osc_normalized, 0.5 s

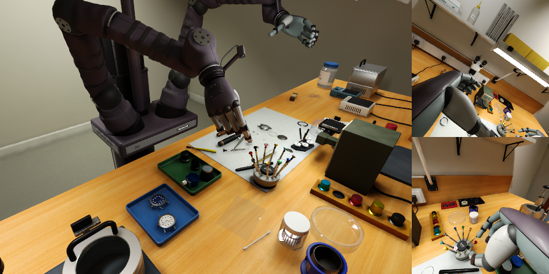R 709 -117 133, 43 31 -85, 68 -73 8, 18, tips 15 18 140, 15 66 141, 7 35 80, -9 32 70, -23 32 62. L 581 267 314, 37 -87 -34, -92 -38 -2, 114, tips 15 24 137, 21 -109 141, 4 -109 141, -13 -110 136, -28 -111 118. Camera 975 -542 418, -59 62 -52, 70 71 4

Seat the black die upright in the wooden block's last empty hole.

[-0.535, -0.284, -0.227, 0.110, -0.019, -0.234, 0.69, 0.000, 0.000, 0.000, 0.000, 0.000, 0.000, 0.000, 0.000, 0.000, 0.000, 0.000, 0.000, 0.000, 0.000, 0.000, 0.000, 0.000, 0.000, 0.000, 0.000, 0.000, -1.00, 0.000, 0.000, 0.000, 0.000, 0.000, 0.000, 0.000, 0.000, 0.000, 0.000, 0.000, 0.000, 0.000, 0.000, 0.000]
